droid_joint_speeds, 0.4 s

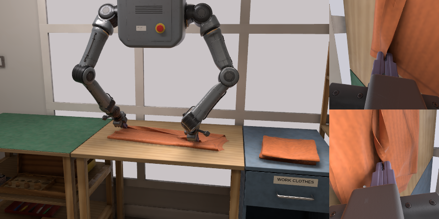R joints -13 30 -97 74 79 -26 -36, 109 -222 831, 74 -11 -67, 66 -10 75, 3. L joints -30 19 -15 84 5 -3 -75, 306 263 825, 73 -11 -67, -66 10 -74, 4. Torso joints 751. Base. Camera -1789 -406 1478, 95 18 -24, 19 -98 0

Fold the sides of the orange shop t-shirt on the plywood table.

[0.00, 0.00, 0.00, 0.00, 0.00, 0.00, 0.00, 0.81, 0.01, 0.00, 0.00, -0.01, 0.00, 0.00, 0.00, 0.79, 0.000, 0.000, 0.000, 0.000]
